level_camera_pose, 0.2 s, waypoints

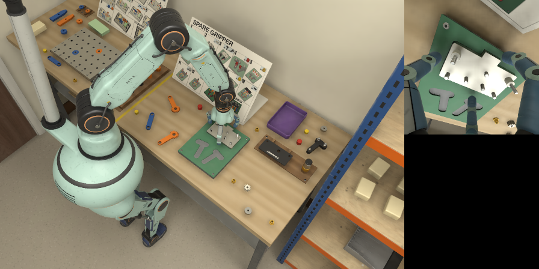R 86 1285 879, 1 100 0, 76 0 -65, 109, tips 0 -61 147, 53 30 147, -56 33 147. Base. Camera 1322, 0 83 55, 100 0 0
R522821470501600500576500435109t500500500i500500500m500500500 B500500500

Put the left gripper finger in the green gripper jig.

R521814470500600500576500435106t500499500m503497500
